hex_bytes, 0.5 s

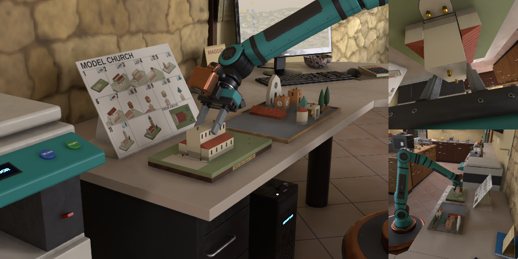R 29 439 1370, -41 71 -58, 82 0 -58, 46. Camera 535, 0 31 95, 100 1 0

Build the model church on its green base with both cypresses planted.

83880482D800800800B18
